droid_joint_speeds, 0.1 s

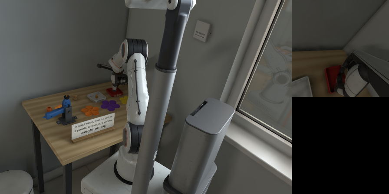R joints 41 40 86 -44 28 47, 598 -515 29, 0 1 -100, 41 -91 -1, 2, tips 25 49 154, 26 81 156, 9 64 89, -14 61 80, -31 59 72. Torso joints 447. Base. Camera -293 641 859, 42 -75 -50, -81 -56 16

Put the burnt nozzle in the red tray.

[0.00, 0.09, -0.01, -0.10, -0.08, 0.15, 1.00, 0.000, 0.000, 0.000, 0.000, 0.000, 0.000, 0.000, 0.000, 0.000, 0.000, 0.000, 0.000, 0.000, 0.000, 0.000, 0.000, 0.000, 0.000, 0.00]
